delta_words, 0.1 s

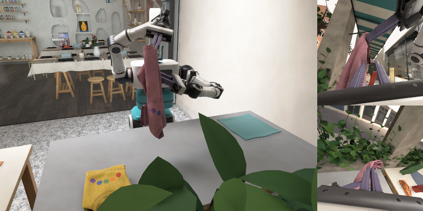R -21 133 963, -18 47 -86, -97 -22 8, 4. L -27 241 974, -85 -45 -29, -20 -25 95, 35. Base. Camera 1478, 0 38 92, 100 0 0

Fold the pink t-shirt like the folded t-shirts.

R right 0 tipaway 0 close 4 L left 9 up 5 near 2 tipaway 0 B500500500
